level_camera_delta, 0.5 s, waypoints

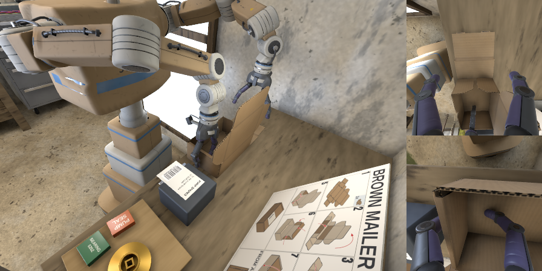R 38 496 451, -1 98 -17, 64 14 76, 49, tips 0 -38 146, 0 27 145. L 218 404 653, -5 100 -7, 77 0 -64, 126, tips 0 76 145, 0 -76 145. Base. Camera 1357, 4 65 76, 100 -7 0

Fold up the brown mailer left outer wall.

R499508501499500501544t500500500i500544499 L501501500t500501500i500500500 B500500500
